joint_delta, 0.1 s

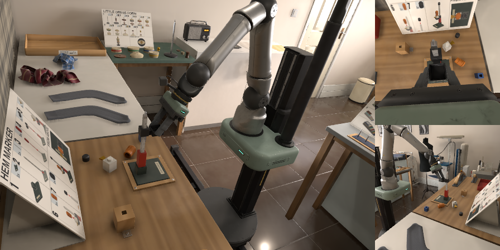R joints 2 12 21 119 -38 22 49, 557 113 994, 54 -1 -84, -1 -100 0, 41. Torso joints 467. Camera 860 795 1471, -45 -73 -51, -89 44 16

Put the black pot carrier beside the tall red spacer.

R447530442525405453601490
